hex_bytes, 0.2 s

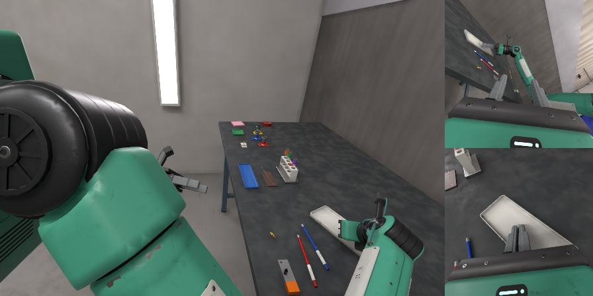R 400 490 459, 13 67 73, 98 1 -19, 4. L -47 355 465, 93 -6 -37, -30 -72 -63, 49. Camera 517, 2 45 89, 100 -5 0

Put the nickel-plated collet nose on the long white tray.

800800800800800800D4D8008008008008008008CE
